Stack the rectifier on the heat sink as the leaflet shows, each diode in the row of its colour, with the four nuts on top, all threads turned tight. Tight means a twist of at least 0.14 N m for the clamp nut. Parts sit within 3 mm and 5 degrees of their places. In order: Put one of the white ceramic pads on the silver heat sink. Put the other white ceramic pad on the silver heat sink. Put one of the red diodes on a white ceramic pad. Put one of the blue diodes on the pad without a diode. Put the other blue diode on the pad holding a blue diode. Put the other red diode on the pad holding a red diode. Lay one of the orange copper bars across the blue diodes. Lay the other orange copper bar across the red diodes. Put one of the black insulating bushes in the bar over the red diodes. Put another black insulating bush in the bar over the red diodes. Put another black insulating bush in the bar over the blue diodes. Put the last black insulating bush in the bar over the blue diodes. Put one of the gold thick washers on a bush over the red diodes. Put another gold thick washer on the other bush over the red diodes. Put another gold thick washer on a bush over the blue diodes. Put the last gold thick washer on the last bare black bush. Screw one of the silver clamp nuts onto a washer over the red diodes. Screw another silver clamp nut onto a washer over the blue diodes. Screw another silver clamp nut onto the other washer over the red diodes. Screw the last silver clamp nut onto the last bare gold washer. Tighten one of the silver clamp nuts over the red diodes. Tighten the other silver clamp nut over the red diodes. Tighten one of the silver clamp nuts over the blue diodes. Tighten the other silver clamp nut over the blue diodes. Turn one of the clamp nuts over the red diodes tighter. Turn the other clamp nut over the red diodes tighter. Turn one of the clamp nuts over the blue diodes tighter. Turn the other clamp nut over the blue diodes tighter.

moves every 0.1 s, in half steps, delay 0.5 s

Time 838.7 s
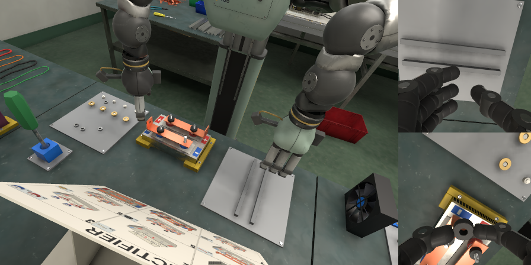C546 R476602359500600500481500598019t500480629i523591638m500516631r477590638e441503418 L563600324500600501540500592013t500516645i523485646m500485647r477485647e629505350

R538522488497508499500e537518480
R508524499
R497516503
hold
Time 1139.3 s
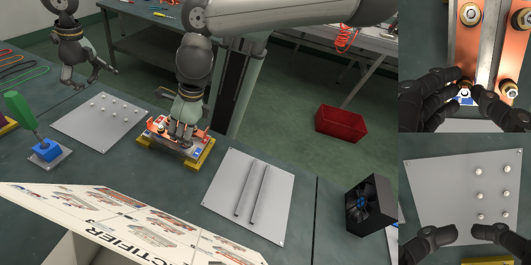C546 R428598380499600499545501589013t500484629i523602629m500514630r477601630e420500450 L507608347500600502544499590012t500516646i523489647m500486648r477489646e577512348

L503498501500510500500t500489496i500502499m500507498r500502499
L503498501500544500500t500488495i500503498r500503498
L501498502500586500500i500503499m500508498r500503499
L501498502501608502500m500508497e484476509
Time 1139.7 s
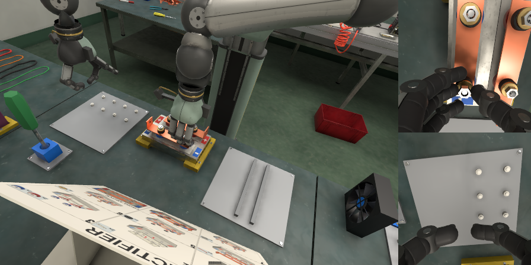C546 R428598380499600499545501589013t500484629i523602629m500514630r477601630e420500450 L507608347500600501544499590013t500516646i523493647m500485647r477493647e577512348

L500498500501616502500m500508497
L500498500498618501500
L499498503498616501500e480468515
L499498503500616500500
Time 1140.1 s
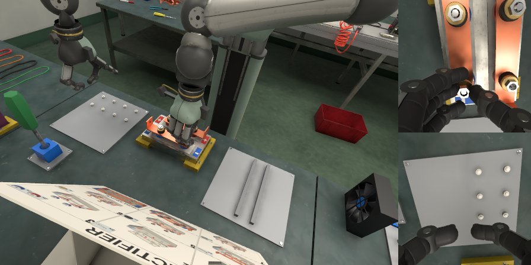C546 R428598380499600499545501589013t500484629i523602629m500514630r477601630e420500450 L507608347501600502565498576010t500513645i523496645m500486647r477496645e577512348

L499498503500620500500
L500498504500618500500e483472516
L500498504500616500500
L500498504500616500500e483466520
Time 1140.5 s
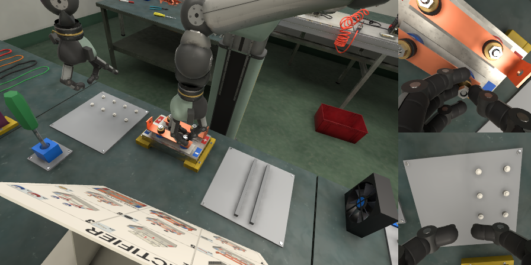C546 R428598380499600499545501589013t500484629i523602629m500514630r477601630e419500450 L507608347501600501600499499008t500513644i523497645m500487647r477497645e575506350

L501498506500620500500
L501498506500620500500
L501498506500618500500
L501498506500614500500e482472523
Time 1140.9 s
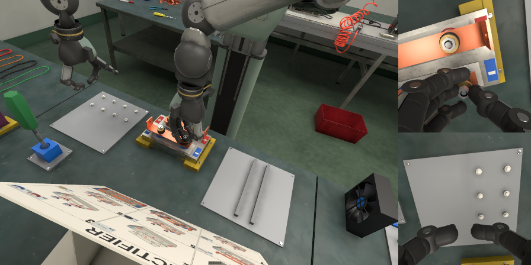C546 R428598380499600499545501589013t500484629i523602629m500514630r477601630e420500450 L507608347502600500570498428008t500513644i523497645m500487647r477497645e572499353

L502498506500612500500e488484514
L502498506500612500500
L502500506501612502500e497496503
L504498505499610503500
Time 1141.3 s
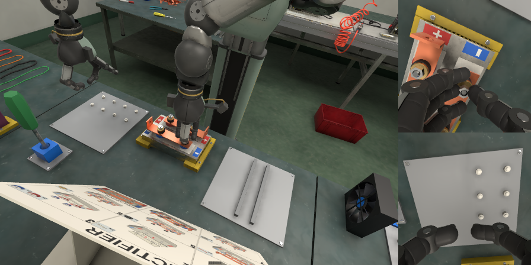C546 R428598380499600499545501589013t500484629i523602629m500514630r477601630e419500450 L507608346501600499488499401008t500513644i523497645m500487646r477497645e569492357

L503498503498610501500e498500501
L503498503499614498500t500491497e499506498
L503500503500612500500e497504499
L503500501500610500500e499504498
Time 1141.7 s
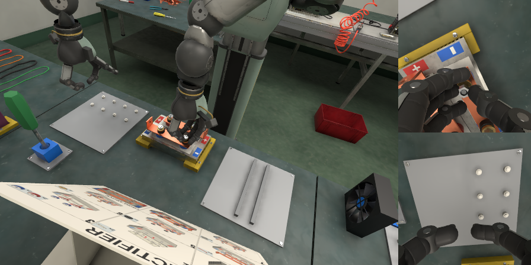C546 R428598380499600499545501589013t500484629i523602629m500514630r477601630e419500450 L507608347500600498411499454008t500513644i523497645m500487647r477497645e567487361

L503498501500610500500e499504498
L503498501500614500500i500501500m500510497r500501500e496502502
L502500499498616501500
L502500499499616503500t500494498m500506498
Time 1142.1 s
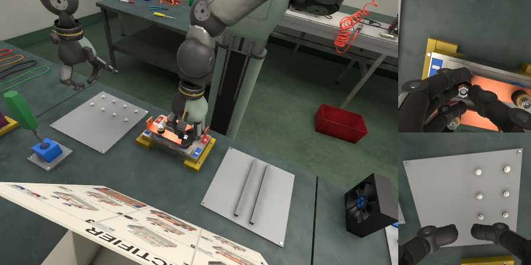C546 R428598380499600499545501589013t500484629i523602629m500514630r477601630e419500450 L507608347499600499407499536008t500512644i523497645m500486647r477497645e567486361

L500498500500616500500t500498500i500499500m500501500r500499500
L499498503500600500500t500500499m500499500e480494515
L500498504500554500500t500500499i500498500m500499500r500498500
Lt500501499i500498500m500499499r500498500
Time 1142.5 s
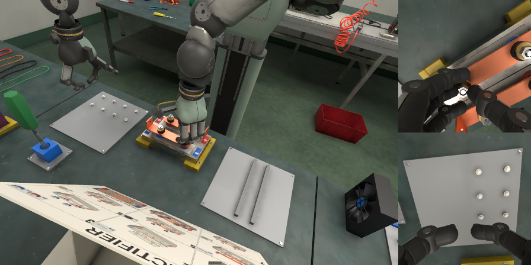C546 R428598380499600499545501589013t500484629i523602629m500514630r477601630e420500450 L507608347499600501466499594008t500512645i523497645m500486647r477497645e567486362

L503498501t500501500i500498500m500499500r500498500
Lt500504500i500496500m500497500r500496500
hold
Li500496501m500499500r500496501
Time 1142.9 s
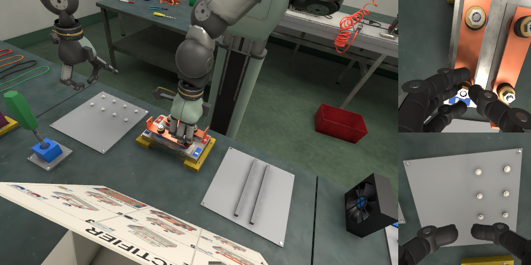C546 R428598380499600499545501589013t500484629i523602629m500514630r477601630e420500450 L507608347500600501537499593011t500513645i523497645m500485647r477497645e562482366

L504496498501466502500t500501500i500494501m500501499r500493501
L506490498501418502500i500494501m500503499r500494501e533528464
L506488498500390500500i500495501m500503500r500495501e548550445
L506488499500382500500i500497501r500497501e548562445
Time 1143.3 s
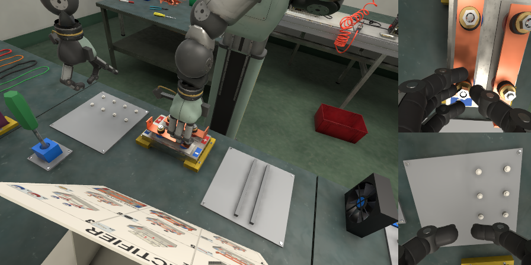C546 R428598380499600499545501589013t500484629i523602629m500514630r477601630e420500450 L507608347500600502543499590015t500515645i523494645m500483647r477494645e562482367

L506490499502380499500i500498501e533554460
L503496503502382499500e516540476
L502498504500382500500
L503500503500384500500
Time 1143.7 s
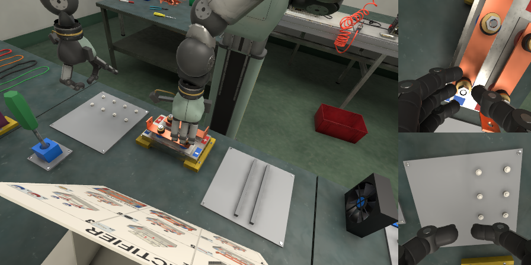C546 R428598380499600499545501589013t500484629i523602629m500514630r477601630e420500450 L507606347499600501505499600016t500517645i523488646m500483646r477488646e566484363

L503500501500382500500
L503500501500382500500
L503498501500386500500e498524494
L503498503500384500500e495516498
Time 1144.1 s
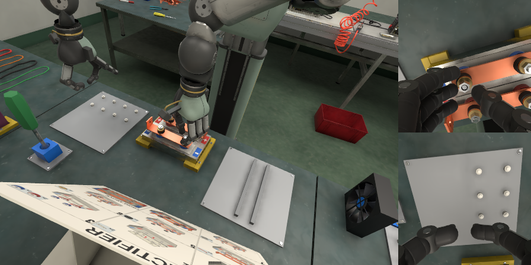C546 R428598380499600499545501589013t500484629i523602629m500514630r477601630e419500450 L507605347498600500424498565015t500517645i523486647m500485647r477486646e574495354

L502498504500384500500
L502498504500386500500
L503500501502382499500e492522497
L503500501501382502500e492504501
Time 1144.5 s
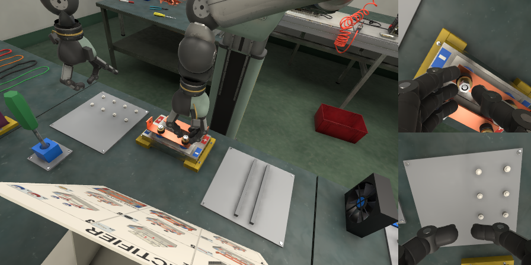C546 R428598380499600499545501589013t500484629i523602629m500514630r477601630e419500450 L507605347499600499402498483015t500517645i523486647m500485647r477486646e576502351

L501498502500382500500e491496504
L501498502500384500500e493500503
L500498500500382500500e492506501
L502498499500382500500e494498502
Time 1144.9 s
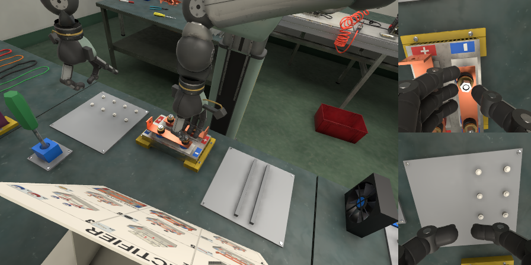C546 R428598380499600499545501589013t500484629i523602629m500514630r477601630e420500450 L507605347501600498451499413015t500517645i523486647m500485647r477486646e577506349

L503498501501380502500e498500501
L503498501501384502500e500502500
L504500500500382500500
L504498498500380500500e499508498
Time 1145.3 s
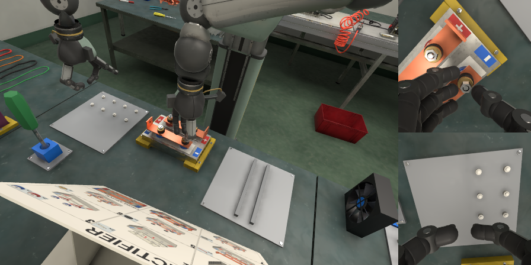C546 R428598380499600499545501589013t500484629i523602629m500514630r477601630e419500450 L507605347502600499527499404015t500517645i523486647m500485647r477486646e575506350

L503500501500384500500e504502498
L503498501500382500500e499508498
L503506501501380502500e503512497
L504514500501382502500m500501500
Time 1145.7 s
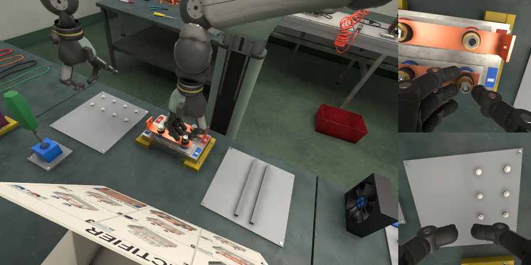C546 R428598380499600499545501589013t500484629i523602629m500514630r477601630e419500450 L507605347502600500596499472015t500517645i523486647m500485647r477486646e575506350

L505516502500412500500t500496500i500504500m500504500r500503500
L503508501500464500500t500495500i500505500m500506500r500504500
Lt500495500i500505500m500501499r500505500
L503498501500500500500t500500499i500505500r500505500
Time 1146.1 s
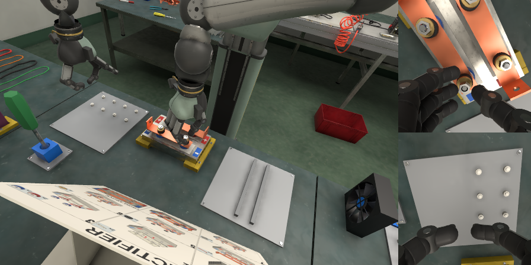C546 R428598380499600499545501589013t500484629i523602629m500514630r477601630e419500450 L507605347501600501582499557015t500517645i523486647m500485647r477486646e576508349

Lt500501499i500505500r500505500
Li500505500r500505500
Lt500498500i500501500r500500499
Lt500493498i500501499m500503499r500501499
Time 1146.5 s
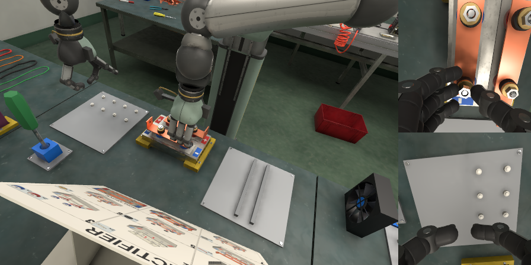C546 R428598380499600499545501589013t500484629i523602629m500514630r477601630e419500450 L507608347500600502544499590011t500516645i523489647m500487647r477488646e577512348

Lt500490497i500502498m500505499r500502499
L503498501500506500500t500489496i500504498r500503499
L503498501500520500500m500506498r500503499
L502498499500560500500m500507497e492482506
L500498500499600503500m500508497r500502499
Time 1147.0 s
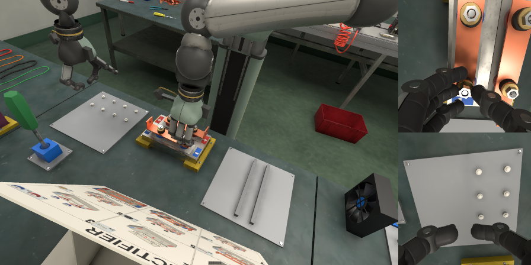C546 R428598380499600499545501589013t500484629i523602629m500514630r477601630e420500450 L507608347500600502544499590013t500516645i523494647m500486646r477494646e577512348

L501498502498616501500e485470511
L501498502500620500500
L499498503500618500500e480468515
L499498503500616500500
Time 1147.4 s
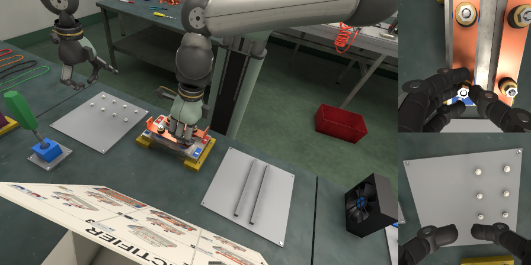C546 R428598380499600499545501589013t500484629i523602629m500514630r477601630e420500450 L507608347500600502548498588010t500513644i523497645m500486647r477495645e577512348

L499496503500618500500m500507498
L500496504500620500500e483470516
L500498504500620500500
L501498506500616500500e482470519
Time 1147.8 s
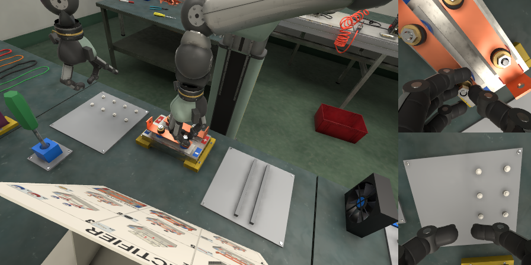C546 R428598380499600499545501589013t500484629i523602629m500514630r477601630e420500450 L507608347501600501597498523009t500513644i523498645m500486646r477497644e575506350

L501496506500618500500
L501496506500620500500
L501498506500618500500t500491496e482470523
L502498506501616502500
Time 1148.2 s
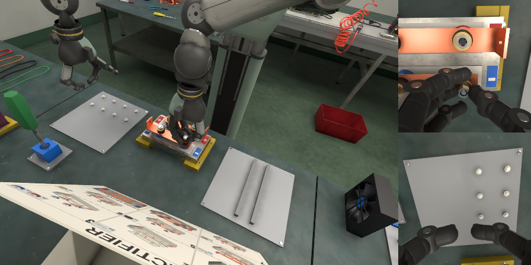C546 R428598380499600499545501589013t500484629i523602629m500514630r477601630e420500450 L507608346502600500579498439009t500513644i523498645m500486646r477497644e572499353

L502496506500616500500e490484513
L502498506500612500500
L504498505500612500500e499496503
L504498505498610501500
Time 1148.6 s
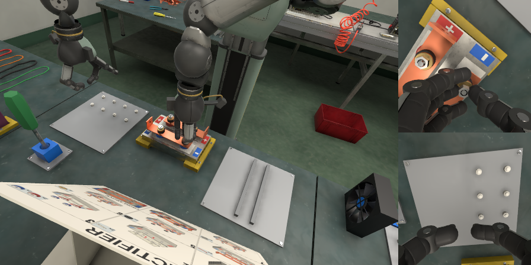C546 R428598380499600499545501589013t500484629i523602629m500514630r477601630e419500450 L507608346502600499502499400009t500513645i523498645m500486646r477497644e569492357

L505498502500610500500e500500500
L504498500500612500500t500490496m500505498e500502500
L504500500500610500500i500501500m500506498e498500501
L504498500498612501500t500491496e499502498
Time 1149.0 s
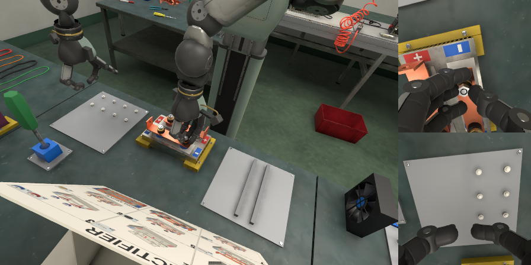C546 R428598380499600499545501589013t500484629i523602629m500514630r477601630e419500450 L507608347500600499425499434009t500513644i523498645m500487646r477497644e566487361

L504498498498612501500e499504498
L504500498500610500500e499506498
L501498497500610500500e497508497
L499498498501612502500
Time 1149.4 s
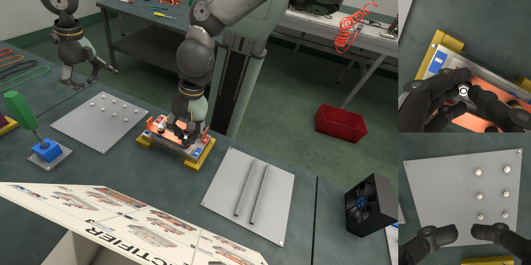C546 R428598380499600499545501589013t500484629i523602629m500514630r477601630e419500450 L507608347499600499401499512009t500512644i523498645m500486646r477497644e567486361

L499500498501612502500t500496498m500504499
L498498501498612501500t500499500m500501500
L497498503498590501500t500501500i500499500m500499500r500499500
L497498503498542501500m500499500
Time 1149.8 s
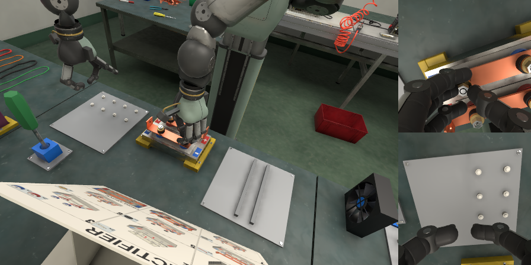C546 R428598380499600499545501589013t500484629i523602629m500514630r477601630e420500450 L507608347499600500444499583009t500512644i523499645m500486647r477497644e567486361

L501498502t500501499i500498500m500499499r500498500
Li500498500m500499500r500498500
Lt500503500i500496500m500497500r500496500
Lt500503500m500498500r500497500
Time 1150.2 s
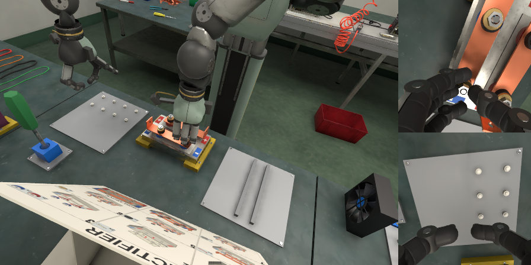C546 R429598380499600499545501589013t500484629i523602629m500514630r477601630e420500450 L508608347500600501526499597010t500513645i523499645m500486647r477497644e563483365

L503498501502492499500t500502500m500499500r500497500
L504494498503452501500i500493501m500501500r500494501
L504490498501408502500i500492502m500502500r500493502e539536455
L506488498500386500500t500500501i500492502m500503500r500494502e555558440
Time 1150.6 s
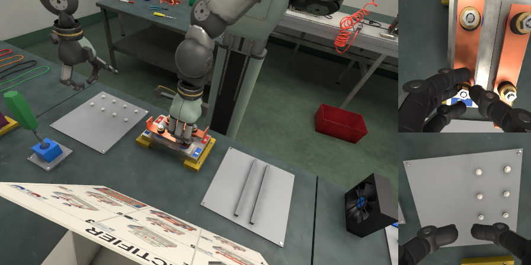C546 R428598380499600499545501589013t500484629i523602629m500514630r477601630e420500450 L507608347500600501543499590013t500514644i523497645m500484646r477496644e562482367

L508488499502382499500m500502500e545562448
L506492499500382500500r500498501
L503496503500382500500
L502498506500384500500
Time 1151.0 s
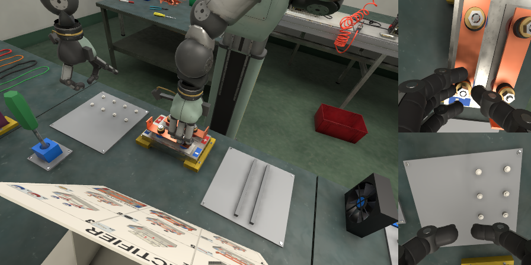C546 R428598380499600499545501589013t500484629i523602629m500514630r477601630e420500450 L507607347499600502529499596017t500517644i523493645m500482647r477492644e563483365

L502500504500382500500r500499500
L503500501500380500500
L503500501502384499500
L503498501502386499500e496520495
